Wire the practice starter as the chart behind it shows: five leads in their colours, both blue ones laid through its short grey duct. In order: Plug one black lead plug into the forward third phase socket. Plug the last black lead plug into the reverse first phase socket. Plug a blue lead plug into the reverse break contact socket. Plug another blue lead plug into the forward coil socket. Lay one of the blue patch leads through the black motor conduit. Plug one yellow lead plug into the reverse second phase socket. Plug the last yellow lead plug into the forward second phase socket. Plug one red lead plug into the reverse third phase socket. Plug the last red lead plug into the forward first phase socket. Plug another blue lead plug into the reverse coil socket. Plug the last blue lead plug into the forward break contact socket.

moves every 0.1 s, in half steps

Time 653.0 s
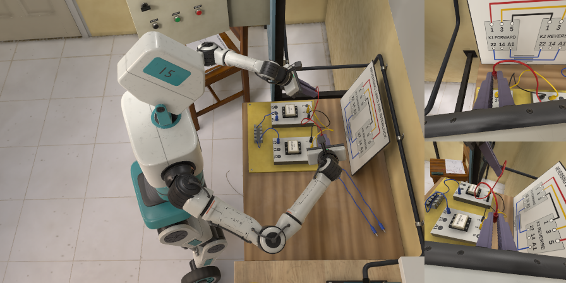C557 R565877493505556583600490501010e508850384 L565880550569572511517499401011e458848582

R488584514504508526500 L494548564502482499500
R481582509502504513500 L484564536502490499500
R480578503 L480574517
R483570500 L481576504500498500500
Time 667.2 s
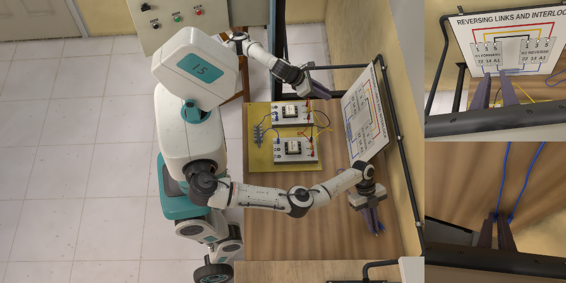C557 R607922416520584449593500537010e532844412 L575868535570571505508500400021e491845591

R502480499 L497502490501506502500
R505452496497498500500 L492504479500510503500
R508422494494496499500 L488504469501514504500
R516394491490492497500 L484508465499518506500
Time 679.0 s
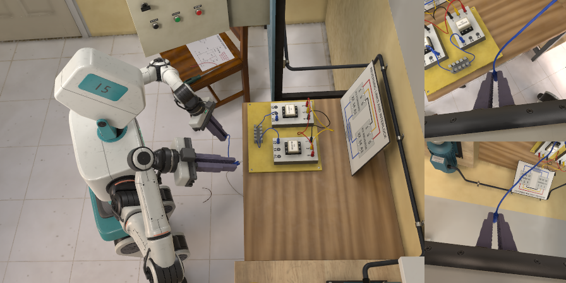C557 R484780414588546514484500599010e437794345 L469881501547586481463500407011e407856573

L502502499501500502500 B483499506
L503502500
hold
hold
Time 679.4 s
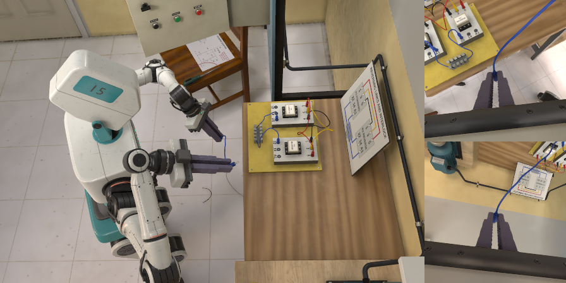C557 R483781414588546515483500599010e434794344 L467882501546587482464500407011e403856572

hold
hold
hold
hold
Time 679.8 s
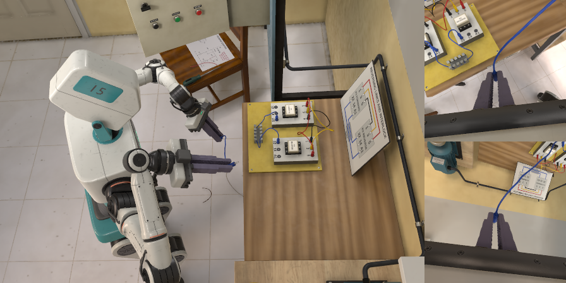C557 R482781414588546515483500599010e435794344 L467882501546587482464500407011e403856572

hold
R502512506505504504500 L511498505504504499500
R507526512511510509500 L523496511513508498500
R512550523521520515500 L541494522525516497500
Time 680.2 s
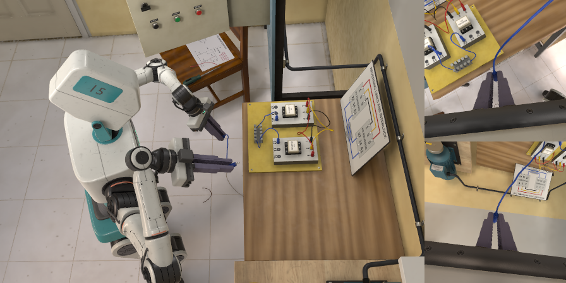C557 R483785416586549513489493599010e435793345 L470881502546587486460507409011e404855571

R516572533531530522500 L557492538534522495500
R519590540538536524500 L566494556540526498500
R520602545540540528500e534490532 L569496571545528497500
R520606545539544526500e537490537 L563498580543530498500
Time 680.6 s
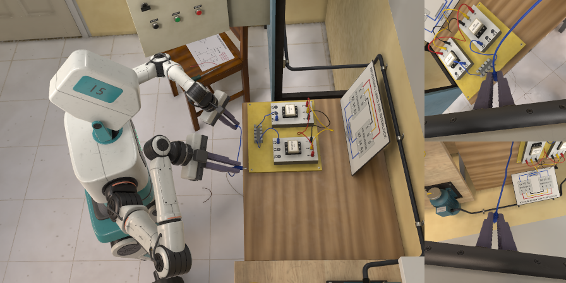C557 R487805425578563505521467592010e442791351 L485880516547588504443534426011e411845570

R519606543538546524500e541496542 L554500587540528501500
R518608541537546523500e541502542 L546502593537524503500
R518608541533546521500 L538506596535522504500
R517606540530546518500 L532508598534520505500
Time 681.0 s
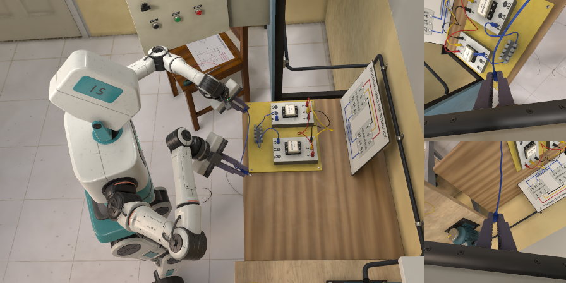C557 R491830434566575496557453567010e452791362 L494881537546586520429549449011e410839573

R515606541527546517500 L528508599531520505500
R514608537526546516500 L523510600529518506500
R514608537523546515500 L521510601528516507500
R514608537522546513500e538532552 L519510600525516507500
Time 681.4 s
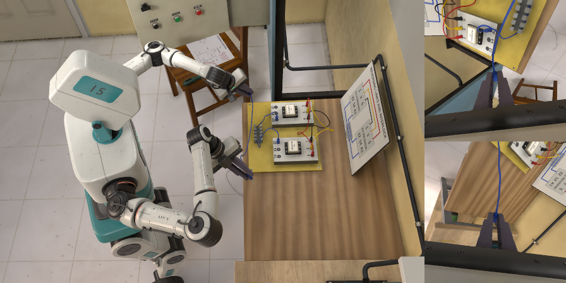C557 R495854443553584489582453533010e462797374 L499883559545583533421554471011e406836577

R514608537518546511500 L516512600523516508500
R515608534517546510500 L513512599523514508500
R514606532516544508500 L512512598523512508500
R511596529513540508500 L510512589520510507500
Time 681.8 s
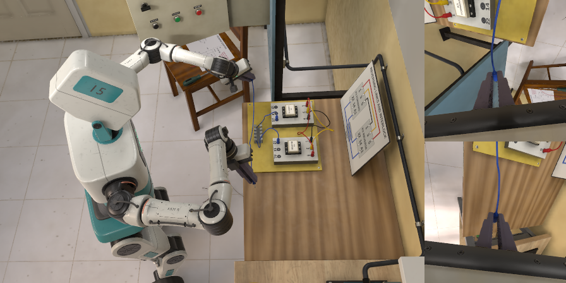C557 R498878450541590482591458497010e469806386 L502886581543580542415552489011e403834580

R509580526510534507500 L507510577515508507500
R507558520508524504500 L504506554511506505500
R504534509504514502500 L501504532507504502500
R502514503503506500500 L501502514
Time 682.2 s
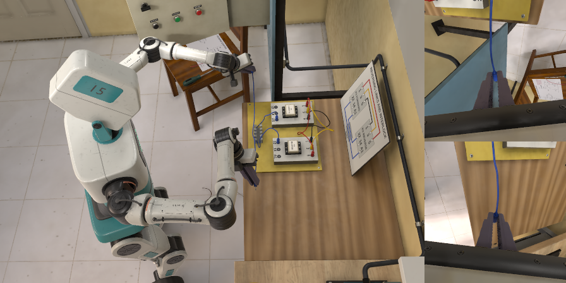C557 R499889454535592480590462481010e472814393 L502887592542578546413550496011e401834581

hold
L499500498500500500500
hold
hold
R500500500
